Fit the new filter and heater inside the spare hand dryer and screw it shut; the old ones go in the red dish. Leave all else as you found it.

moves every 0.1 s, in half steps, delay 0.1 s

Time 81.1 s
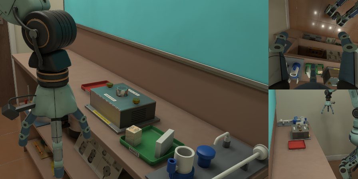C522 R460589370499600500468499595142t500418647i571541647m429541647e388483394

hold
B504502505
B515507518
B529513535
B541519550
B548523559
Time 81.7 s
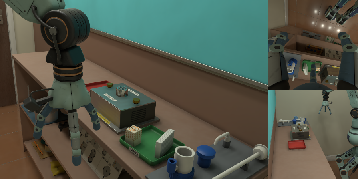C522 R468589383500600501462499592142t500418647i571541647m429541647e393483400

B550525562
B548524561
B541521552
B530515539
B516508520
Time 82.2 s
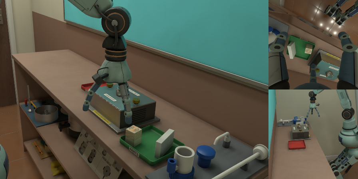C522 R488589427499600500443500582142t500418647i571541647m429541647e410483427

hold
hold
hold
hold
hold
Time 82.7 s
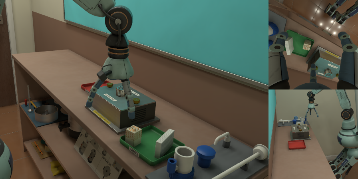C522 R488589430499600500441499581142t500418647i571541647m429541647e412483432

hold
hold
R507500520500528500500t500505500i495497500m505497500
R514500543500560500500t500512500i490494500m510494500
R522500564500586500500i490494500m510494500
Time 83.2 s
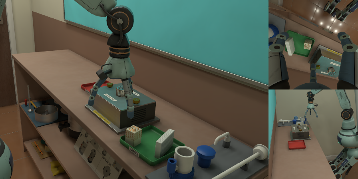C522 R489589434499600500454500589141t500421647i568539647m432539647e413483432

R524500575500604500500t500509499i491495499m509495499
R526500581501614499500t500506500i491495500m509495500
R529500581501616499500t500506500i490495500m510495500
R529498581501614499500t500506500i490494500m510494500
R528498582501614499500t500507500i490494500m510494500
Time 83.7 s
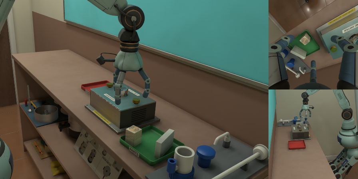C522 R496589454500600499548501588108t500435647i552530647m448530647e419486437

R526500581501614499500t500508500i490494500m510494500
R525504577503614500500t500508500i490494500m510494500
R524514567504616499500t500508500i490494500m510494500
R518526553501612499500t500508500i490494500m510494500
R511534533501594499500t500509500i489494500m511494500
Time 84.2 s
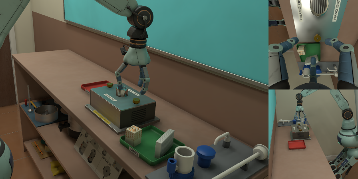C522 R503591474500600500600500500077t500447647i538522647m462522647e428492445

R505536514501570499500t500511500i489494500m511494500
R501524504501540499500t500512500i491495500m509495500
R500508500t500512500i495497500m505497500
Rt500512500i497498500m503498500
Rt500504499i494496498m506496498
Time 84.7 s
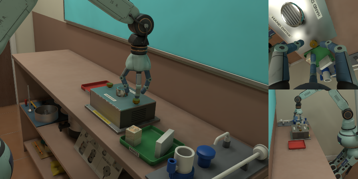C522 R504597477500600500591500458047t500464647i525515647m475514647e431496448

Rt500515495i479488490m521488490
Rt500504499i495497498m505497498
R500504500t500511497i490495496m510495496
R501520499t500496502i508505504m492505504
R501536499t500502500i500500501m500500501
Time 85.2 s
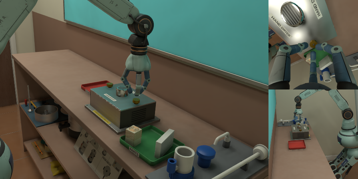C522 R504597477500600500591500458019t500477644i513507642m487507642e431496448

R501538499t500497503i510505504m490505504
R501530501t500502502i501500503m499500503
R500518500t500505501i504502502m496502502
Rt500504499i494497498m507497498
Rt500506497i489494495m511494495
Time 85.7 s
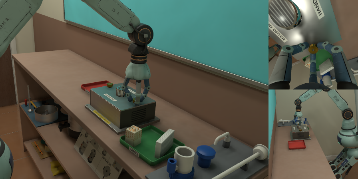C522 R505605477500600500591500458028t500478646i519511647m481511647e434498449

Rt500505497i488493495m512493495
Rt500506497i489494495m511494495
R499498501500492500500t500506498i488494495m512494495
R499498501500450500500t500507497i487493494m513493494
R499498501500406500500t500508497i486492493m515493493
R500498500500386500500i486491493m516492492
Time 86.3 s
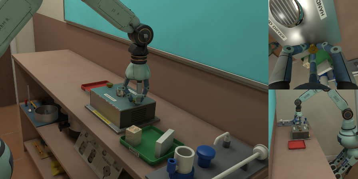C522 R505605477500600500596500473022t500480645i516510646m483509646e434498449

R499498499499382501500t500509496i486490492m518493491
R499498499497380500500i485489491m519493490
R500498500499388499500t500511495i484489490m520492490
R499498499500430500500i482488489m520492489
R499498499500474500500t500512494m521491488
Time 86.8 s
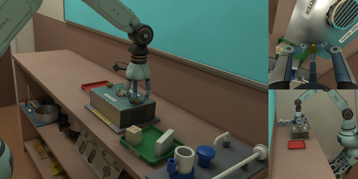C522 R505605477500600500570500571021t500480645i515509646m483508646e434498449

Rt500513494i480487488m522491488
Ri479487487m523490487
Rt500511495i484490490m518492490
Rt500504498i494496497m506497497
Rt500499500i501501500m499500500
Rt500497500i503501500m497502500
R500500500t500495500i504502500m497502500
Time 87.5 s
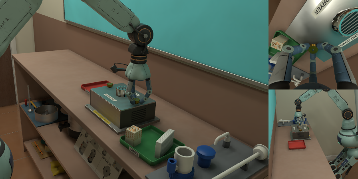C522 R505605477500600500562500579024t500479645i517510646m482509646e434498449

hold
Rt500499500i503502500m497502500
Rt500499501i503502500m497502500
R501500501t500499501m498502500
R508500512t500498501m499502500
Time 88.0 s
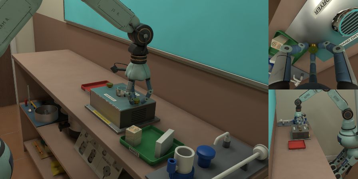C522 R505605477500600500562500579033t500475646i521512646m478511646e434498449

R517500519i501501501
R531500510
R540500500
R539500508
R527500524t500509498
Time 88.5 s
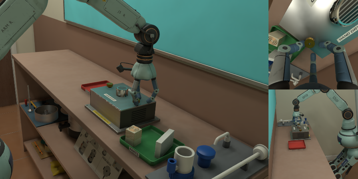C522 R511605479500600500562500579041t500468648i523514647m477513646e438502450

R505500536t500509498
R485498540t500509498
R461500532
R452500513t500499500
R459500491t500496501
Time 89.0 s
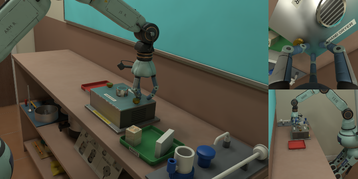C522 R509605487500600500561500579032t500481644i523514647m477513646e439503453

R476500476t500494502
R498500467t500492502
R519500464t500491503
R537502472t500493502
R548502484
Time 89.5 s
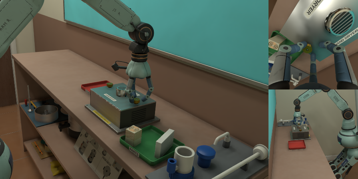C522 R506604480500600500562500579040t500469647i523514647m477513646e435499451

R542502505t500504499
R527500524t500507498
R504500534t500507498
R484500539t500508498
R461500535t500507498
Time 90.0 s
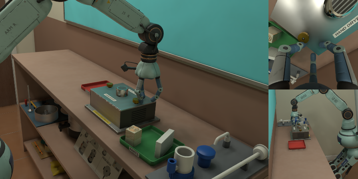C522 R514605483501600500561500579038t500472647i523514647m477513646e440504452

R447500518
R457500490t500496502
R476500473t500495502
R499500469t500495502
R517500468t500493502
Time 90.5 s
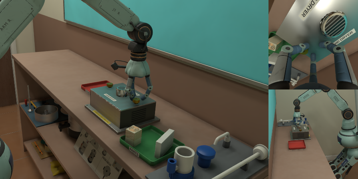C522 R504604484500600500562500579034t500478645i523514647m477513646e435500452

R539500471
R551500482t500501500
R542500505t500505499
R528500526t500507499
R505500536t500507498
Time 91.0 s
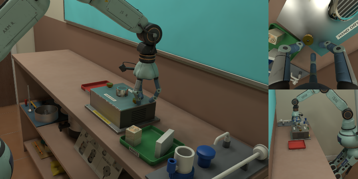C522 R513604480500600500562500579041t500468648i523514647m477513646e439503450

R485500540t500508498
R460500533t500506498
R449500515
R458502492t500495502
R475502474t500494502
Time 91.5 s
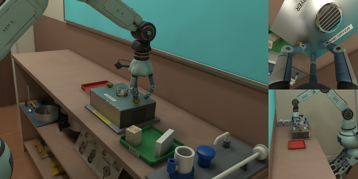C522 R506604487501600500561500579033t500479645i523514647m477513646e437502453

R498500467t500493502
R519500467t500493502
R539500471t500494502
R549500483t500501500
R542500505t500505499
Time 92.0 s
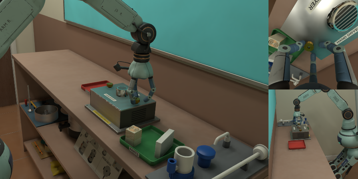C522 R509604479500600500562500579042t500466648i523514647m477513646e436500450

R527500524t500507498
R505500536t500508498
R485498540t500509498
R461500535t500508498
R445500522t500503499
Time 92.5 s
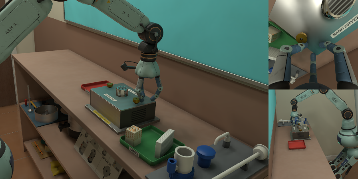C522 R513604485500600500560500580033t500479645i523514647m477513646e440504452

R455500494t500496501
R475500474t500495501
R501500467t500495501
R519500467t500494502
R538500474t500495502
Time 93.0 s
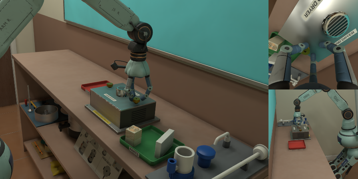C522 R504604482500600500562500579037t500473646i523514647m477513646e434499451

R551500485
R542500505t500506499
R527500524t500508498
R505500536t500508498
R485500540t500508498
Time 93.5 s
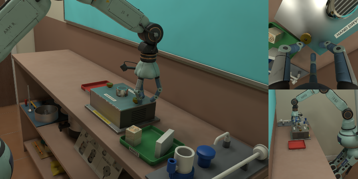C522 R514604481500600500561500579039t500470648i523514647m477513646e440503451

R461500535t500506498
R451500517
R458500492t500495502
R475500474t500494502
R499500469t500494502
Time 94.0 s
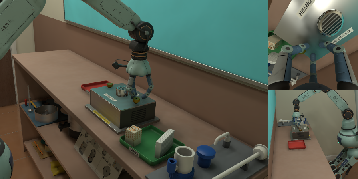C522 R505604485501600500561500579033t500479645i523514647m477513646e435500452

R516502467t500493502
R510502467
R499504472
R492502485t500502500
Rt500507500i495497500m503498501
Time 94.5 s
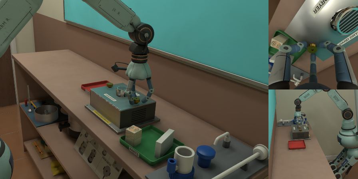C522 R505604477500600500562500579038t500471647i523514647m477513646e434498449

hold
Rt500506499i495497499m504498500
Rt500506500i495497500m505497500
Rt500503499i497498499m503498499
Rt500507497i491495496m509495496
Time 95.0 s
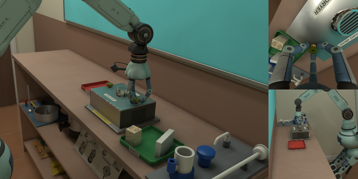C522 R505604477500600500562500579025t500480647i517510647m482511647e434498449

Rt500512494i485491491m516491491
Rt500516492i481489488m519489488
R500500500500492500500m518489489
R500500500500450500500
R500500500499406501500i482490490
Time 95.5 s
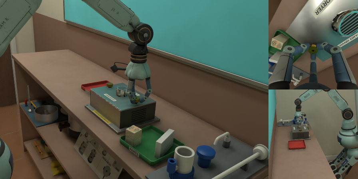C522 R505604477500600500556500583021t500481646i515509645m484509645e434498449

R500498500497384500500
R500498500499380499500
R500494500500382500500
R500492500500388500500
R500494500500428500500
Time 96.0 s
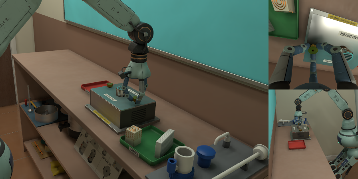C522 R505603477500600500455500589021t500481646i516509645m484509645e434498449

hold
hold
hold
R500488500
R501474499500504500500m516489491
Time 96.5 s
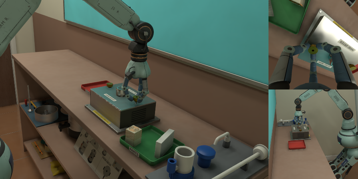C522 R505603477500600500437500578021t500481646i516509645m484509645e434497448

R506460498500524500500
R519456497500550500500
R550468493500580500500
R583484488500600500500
R600496483501608501500
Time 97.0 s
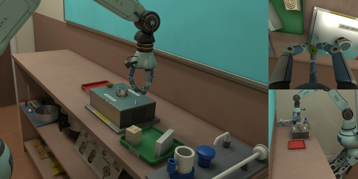C522 R512594476500600500478500598021t500481646i515509645m484509645e434498448

R603506483501608501500
R590520484500608500500
R576536489500610497500
R556556493500612497500
R539576495501612499500
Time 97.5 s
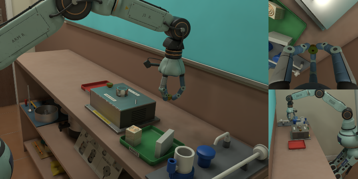C522 R536599472499600500571501570021t500481646i515509645m484509645e453516448

R521592497501610499500
R510598499501604499500
R503584500501586499500
R500566500501564499500
R499544501500538500500
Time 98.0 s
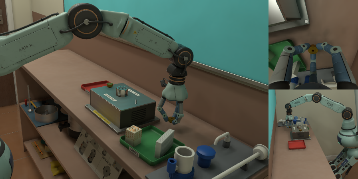C522 R540622471500600500599500486021t500481646i515509645m484509645e461529449

R499530501500514500500
R500514500
hold
R500500500
hold
hold
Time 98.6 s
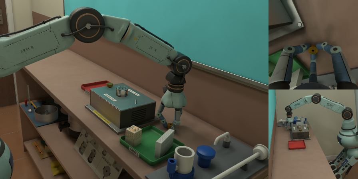C522 R540628472500600500597500475021t500481646i515509645m484509645e462532450

hold
Rt500508497i490495496m509494496
Rt500500501i499500500m501500500
Rt500498500i502501500m498501500
Rt500496500i503502500m497502500
Rt500494499i506503499m494503499
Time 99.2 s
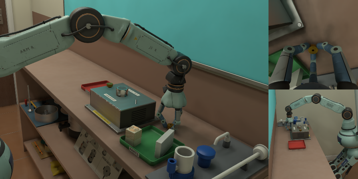C522 R540628472500600500597500475025t500479647i517510646m482510646e462532450

Rt500494500i506503500m494503500
Rm496502500
Rm498501501
R500486500
R500458500
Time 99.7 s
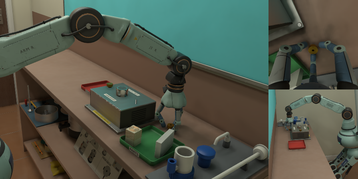C522 R540628472500600500597500475038t500473646i523513646m476513646e462532450

R499428499500502500500
R497406500
R490394506
R476394516
R456410529
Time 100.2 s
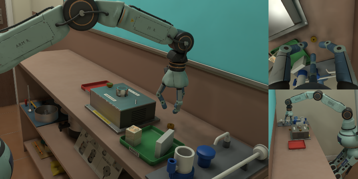C522 R538605473500600501597500474038t500473646i523513646m476514647e458523449

R435436544
R419462556
R413482561
R410494564
R407500564500502500500
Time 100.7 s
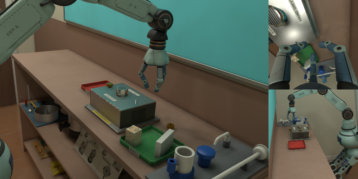C522 R519593486500600500597500474038t500473646i523513646m476514647e443507452

R408500563
R410500564
R410500564
R410500564
R408502563
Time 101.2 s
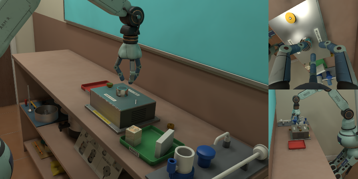C522 R494593504501600500596499474038t500473646i523513646m476514647e429497456

R410504561
R426516552
R457534530
R482534513501502501500
R496520504
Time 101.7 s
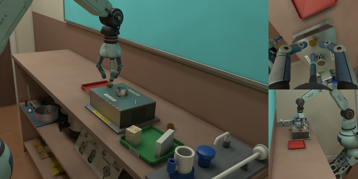C522 R476597516501600500596499474038t500473646i523513646m476514647e421495460

R500506500501500501500
R500500500
hold
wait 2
R501510499t500502500i498499500m503498499
R501522499t500507498i491495497m510495496
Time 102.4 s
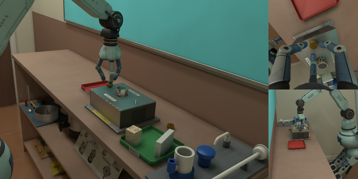C522 R475599517500600500596500473038t500473646i523513646m476514647e421495461

R500528500t500503499i496498499m505498499
R500528500t500508498i491495497m509495497
R500518500t500502501i500500502m500500502
Ri504502502m496502502
Rt500499500i498499500m501499500
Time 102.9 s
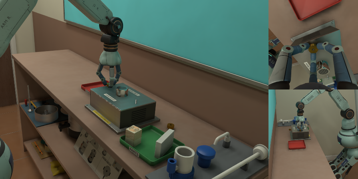C522 R476605516500600500596500473024t500480645i517510645m483510645e423497462

Rt500510496i487493494m513492494
Rt500516492i478487487m522487487
R500500500500492500500t500517492i478488487m522487487
R500498500500450500500
R500498500499406499500
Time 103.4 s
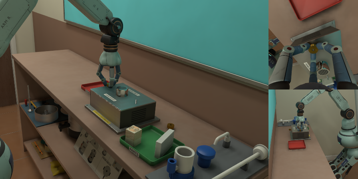C522 R476605516500600500597500475021t500482645i516509645m484509645e423497463

R500498500499386499500m521490488
R500498500500380500500i481487488
R500498500500380500500
R500498500499388499500
R500498500499430499500
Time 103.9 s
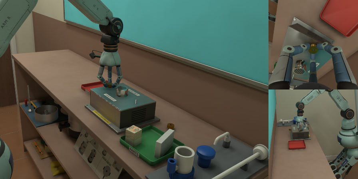C522 R476605516500600500573500568020t500482645i515509645m484508645e423497463

R500498500500474500500
hold
hold
hold
Rm522490487
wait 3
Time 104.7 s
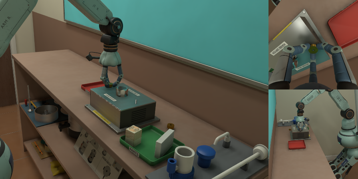C522 R476605516500600500548500588020t500482645i515509645m484509645e423497463

Rt500508497i490493495m512495495
Rt500501500i499500500m501500500
Rt500498500i502501500m498501500
Rt500496500i503502500m497502500
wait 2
Rt500498500i503501500m498502500
